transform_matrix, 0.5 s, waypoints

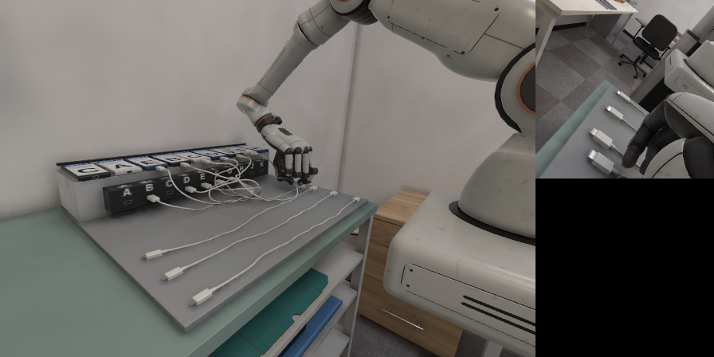R 541 -151 25, -13 0 -99, -99 -3 13, 3, tips 25 49 155, 25 85 157, 9 61 105, -14 57 94, -30 56 85. Base. Camera 123 486 254, 62 -74 -27, -76 -65 5
matrix: 0.032 -0.991 -0.131 0.541 -1.000 -0.031 -0.004 -0.151 0.000 0.132 -0.991 0.025; gripper: 0.003; thumb: 0.025 0.049 0.155; index: 0.025 0.085 0.157; middle: 0.009 0.061 0.105; ring: -0.014 0.057 0.094; little: -0.030 0.056 0.085
base: 0.000 0.000 0.000

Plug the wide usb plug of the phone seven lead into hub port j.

matrix: 0.032 -0.991 -0.132 0.537 -0.999 -0.032 -0.001 -0.150 -0.004 0.132 -0.991 0.025; thumb: 0.025 0.048 0.155; index: 0.025 0.084 0.157; middle: 0.009 0.061 0.104; little: -0.030 0.055 0.085
